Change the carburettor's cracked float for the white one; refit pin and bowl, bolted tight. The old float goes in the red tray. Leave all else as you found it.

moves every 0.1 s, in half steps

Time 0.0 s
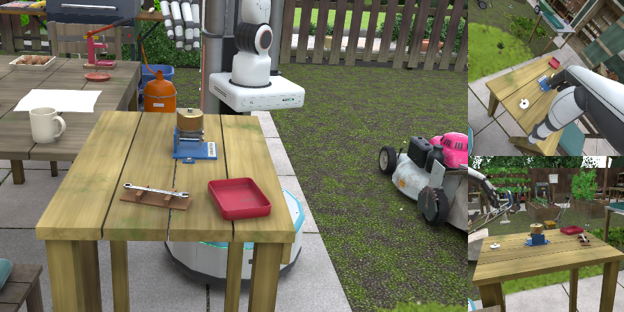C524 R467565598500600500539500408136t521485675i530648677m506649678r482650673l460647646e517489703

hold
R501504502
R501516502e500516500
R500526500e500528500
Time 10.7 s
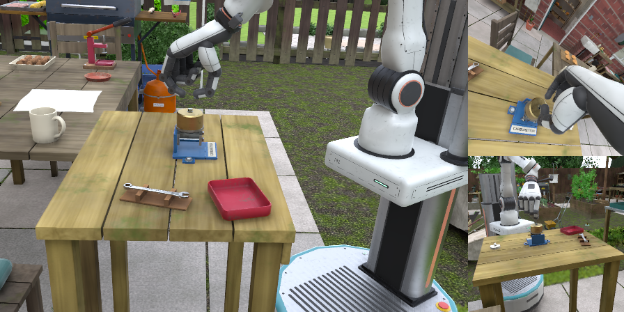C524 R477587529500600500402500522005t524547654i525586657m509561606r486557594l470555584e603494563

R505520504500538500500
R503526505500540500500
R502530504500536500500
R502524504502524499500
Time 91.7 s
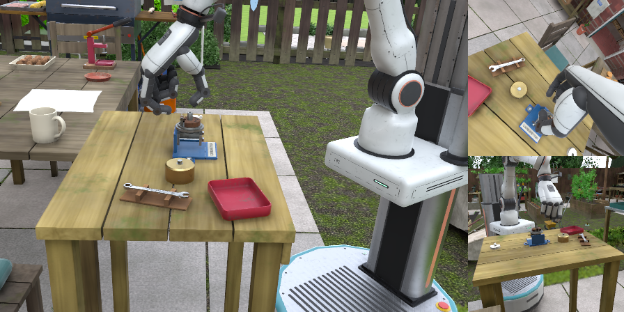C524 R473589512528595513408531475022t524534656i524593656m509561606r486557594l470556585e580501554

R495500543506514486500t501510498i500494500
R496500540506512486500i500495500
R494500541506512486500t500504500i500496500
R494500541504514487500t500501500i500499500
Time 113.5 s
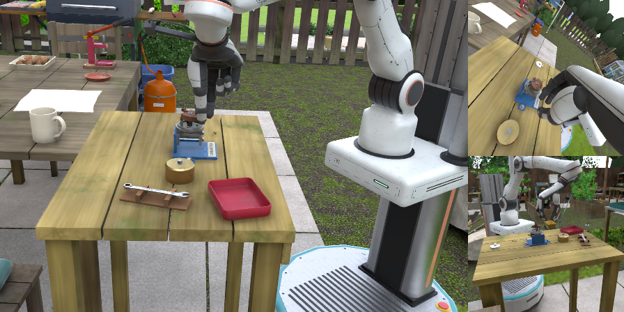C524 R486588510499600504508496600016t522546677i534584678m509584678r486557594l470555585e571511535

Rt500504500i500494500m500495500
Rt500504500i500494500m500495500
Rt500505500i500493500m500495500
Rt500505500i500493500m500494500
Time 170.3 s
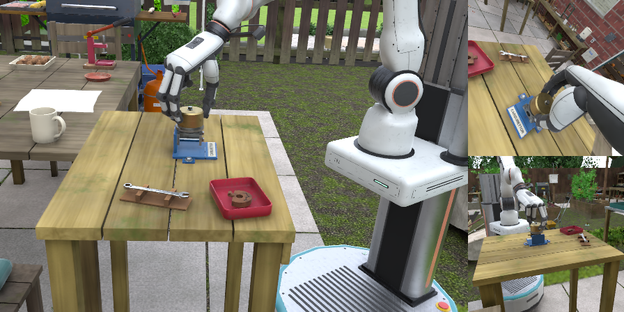C524 R478596529498600499419498442057t523526676i534605678m509605678r486561579l469560572e598495565

R501506502
R500506500
hold
hold
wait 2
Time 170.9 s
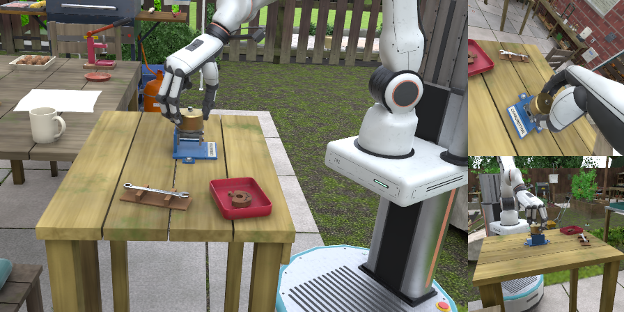C524 R478597529498600499419498442057t523526676i534605678m509605678r486561579l469560572e598495565

hold
R503500501t500521496
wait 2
Rt501516498i499492499m500492498
Rt500505500i500497500m500497500
Rt500499500i500501500m500501500
Rt500499500i500501500m500501500
Rt500499500i500502500m500502500
Rt500498500i500502500m500502500
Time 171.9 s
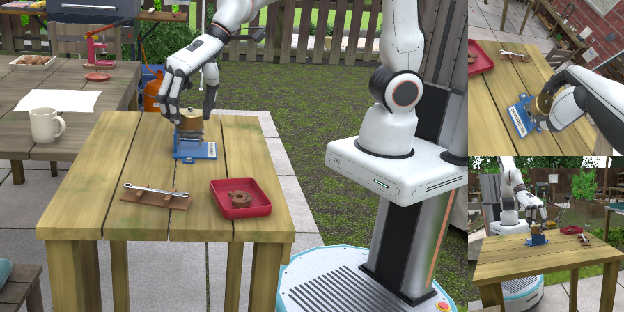C524 R478597529498600499419498442062t522524677i534607678m509607678r486561579l469560572e598495565

R500500500t500495500i500506500m500507500r500499502l500499502
Rt500490500i500511500m500512500l501496504
Rt499486500i500515500m500515500r500497508l500499506
Ri500512500r500498505l501497505
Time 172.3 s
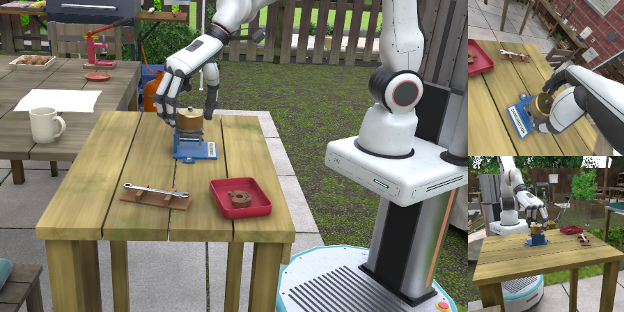C524 R477598529498600499419498442088t522512677i534621678m509621678r486558585l469557577e597495565

Rr500496506l501499508
Rr500497505
R503496501r500498504l501500505
R503490501r500500503
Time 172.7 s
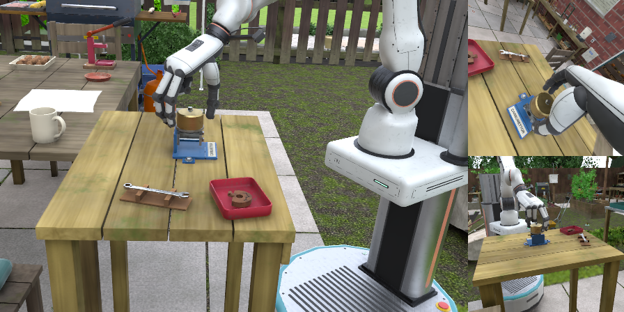C524 R478597529498600499419498442095t521508677i534624678m509624678r486555591l470555584e598495565

R501482502r500501502
R500486500r500501502
Rr500501502
hold
Rr500501501
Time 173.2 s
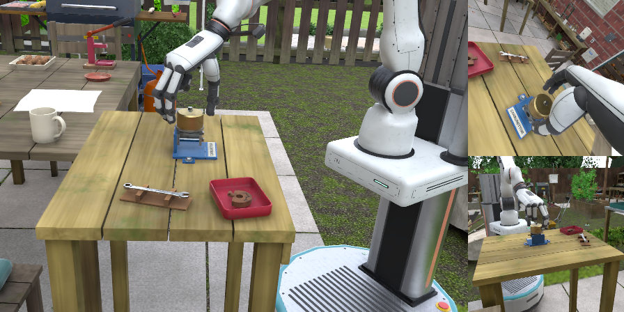C524 R477595529498600499419498442095t521508677i534624678m509624678r486556593l470555584e598495565

R503498501
R503488501e498490501
R501472502e498474501
R501462502e497462499
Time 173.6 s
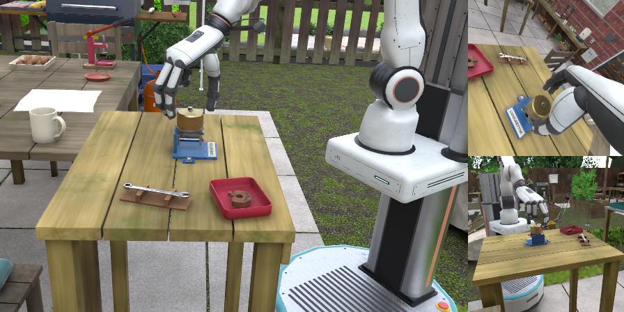C524 R478592529498600499419498442095t521508677i534624678m509624678r486557594l470555584e599492565

R503464501e497464499
R503474501e497474499
hold
hold
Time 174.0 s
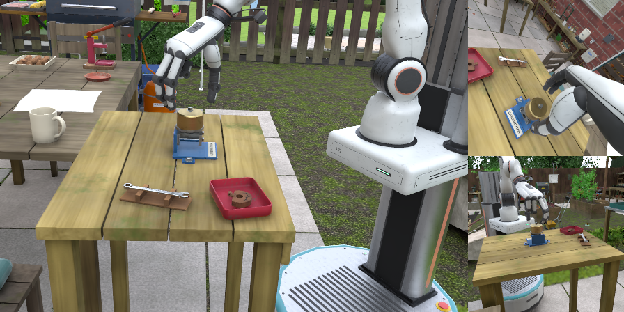C524 R478587529498600499419498442095t521508677i534624678m509624678r486557594l470555584e598486565

R500500500
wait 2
Ri499501500m500500499
Rt500496501i497506501m499487496
Rt500488501i493513501m498457477
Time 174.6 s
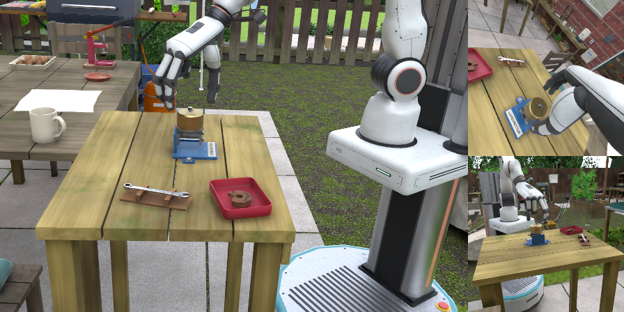C524 R478587529498600499419498442095t521505677i532629679m509616675r486557594l470555584e598487565

Rt501482500i492519499m499444451
Rt500482498i491512498m500458441
Ri494509497m502481457
Rt500495498
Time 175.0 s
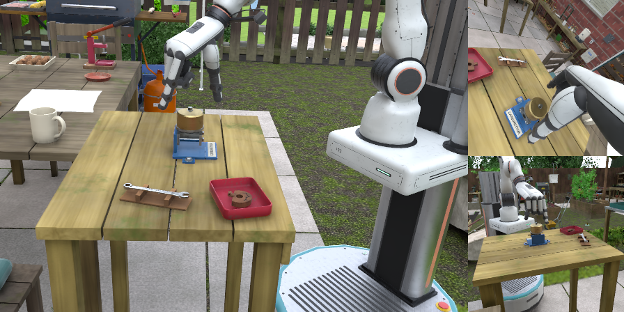C524 R478587529498600499419498442095t521486676i522642678m508563613r486557594l470555584e598487565

Rm501498490
hold
Rt500508501i500497500m500500496
R501498502500498500500t500514502i500491501
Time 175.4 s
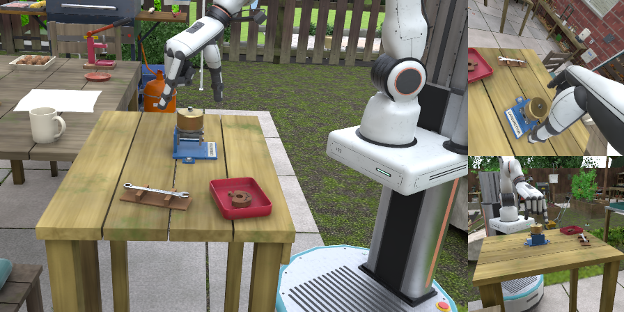C524 R478587529498600499419498442090t522489676i522639679m509562606r486557594l470555584e598487565

R501498502500494500500t500517501i500491500
R500500500499490498500t500514500i500495498
R502500499499488498500t500512500
R500500500500486500500t500513500i500495499
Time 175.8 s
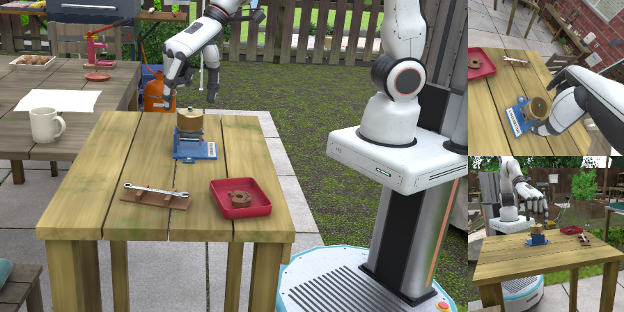C524 R478587529499600499423498436067t522508676i522631678m509562606r486557594l470555584e596487565

R500500500500484500500t500514500i500490500
R501500502500484500500t500511499i500488500
R501500502500486500500t500509495i500489500
R501500502500486500500t500509488i500488494
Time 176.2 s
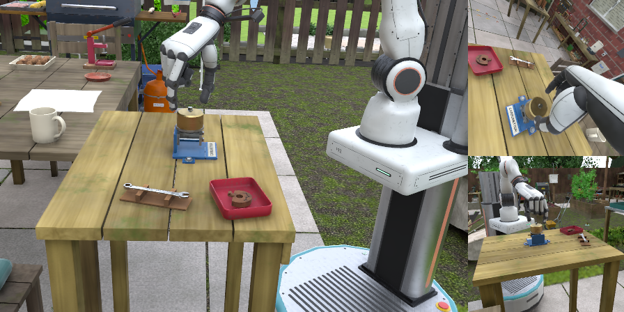C524 R477588529498600499432499427045t522523674i522617678m509562606r486557594l470555584e594487565

R500502500499484498500t501509483i500488487
R500502500499484498500t500504490i501488481
R500500500500484500500t501503491i502490485
R503500501500486500500t501508494i502490491
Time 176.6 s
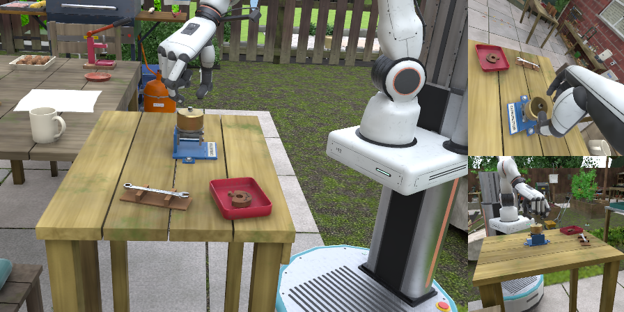C524 R477588529499600499440499420030t523530660i523601659m509562606r486557594l470555584e590488565

R501500502500486500500t502512495i502490498
R500502500499484498500i501490500
R500502500499484498500i500495500
R501500502500486500500i500494500
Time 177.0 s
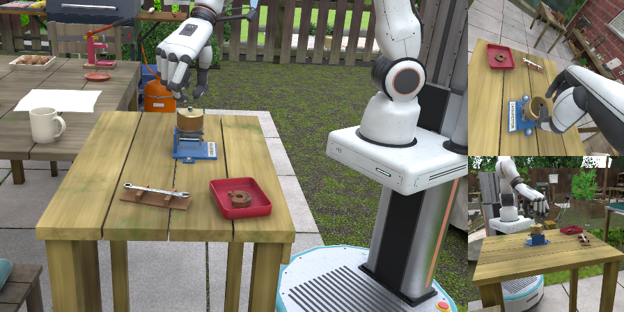C524 R477589529500600499451499413013t525541655i525590657m509562606r486557594l470555584e586490566

R503500501500486500500t500504500
R502500499500484500500t499498499i500498499
R500500500502484499500t500504498i501493497m500500497r500500498l500500498
R501502502501484497500t500502500i500499500m499500500r499500500l500500501
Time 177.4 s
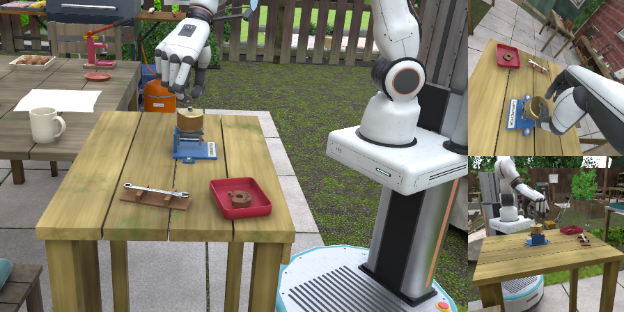C524 R477589529500600500462500407008t524544654i525584655m509562604r486557593l470555583e583491566

R500500500499486498500t500505501m500500501r500500501l500500501
R500500500500486500500t500504499i500497499m500501500r500500499l501500500
R503500501500484500500t500501500i500501500m500501500r500500499
R503502501500484500500t500501500m500500501r500501500l501500500
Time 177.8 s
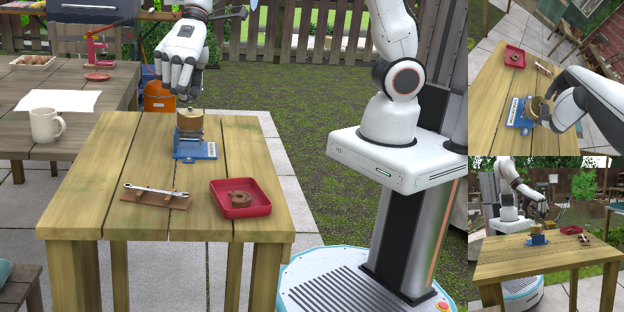C524 R477590529500600500474500404004t524547654i525585656m509562604r486557593l470555584e579492566

R500502500500486500500r500500501l500500501
R500500500500486500500
R501500502499488498500
R501500502501492497500
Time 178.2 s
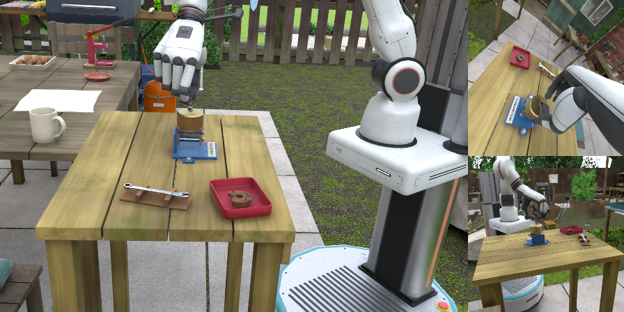C524 R477590529500600500483500401005t524548655i525586657m509562606r486557594l470555585e575494566

R503500501502496499500
R502500499500498500500
R503504501
R503508501
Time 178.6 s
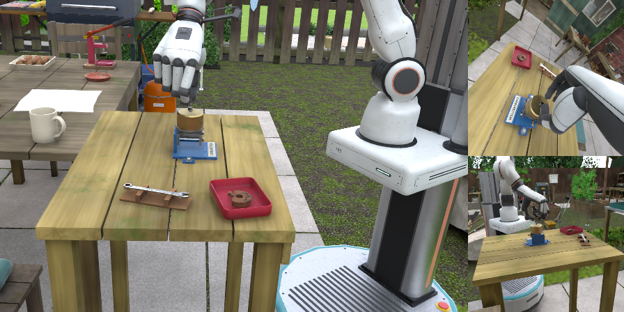C524 R477591529501600500485500401005t524548655i525586657m509562606r486557594l470555585e574495566

R503512501
R502514499
R502514499
R503508501
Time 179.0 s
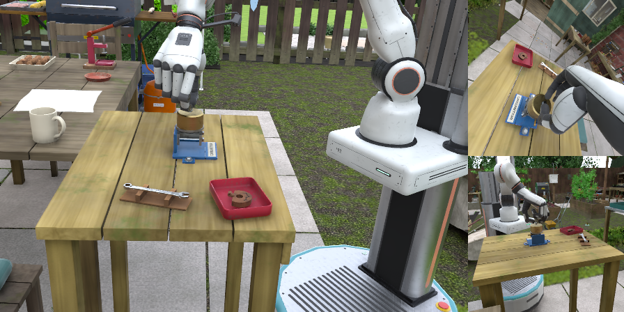C524 R477594529501600500485500401005t524548655i525586657m509562606r486557594l470555585e573495566

R501504502
hold
hold
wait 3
R503496501
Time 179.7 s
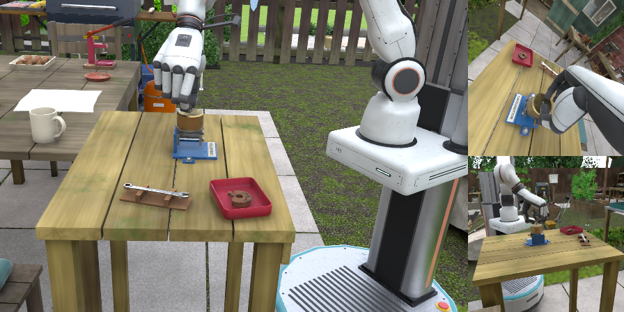C524 R477595529501600500484500401005t524548655i525586657m509562606r486557594l470555585e573495566

hold
hold
hold
Rt500504500i500496500
R503498501501500502500t500505500i500495500
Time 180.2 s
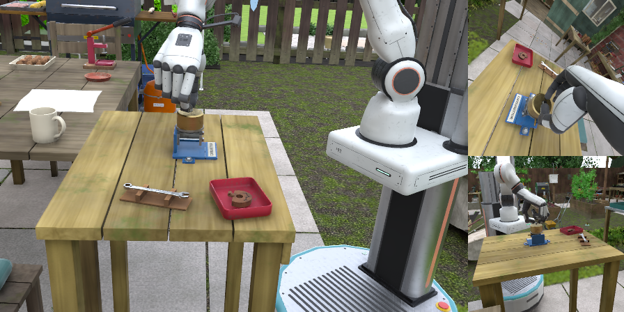C524 R477594529501600500484500401002t524550655i525585657m509562606r486557594l470555585e573495566

Rt500505500
Rt500503500i501495500
R502500499t500503500i501495500
Rt500503500i501495500
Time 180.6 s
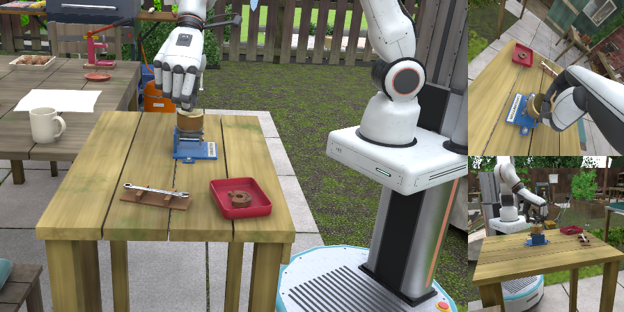C524 R477594529500600501484501401000t524553655i526579657m509562606r486557594l470555585e574495566

Rt500499500i500499500
R503500501500506500500t500502498i500497498m500500498r500500499l501500499
R503500501500538500500t501505496i501494496m500499495r500500496l501500496
R502498504500572500500t500503498i500497498
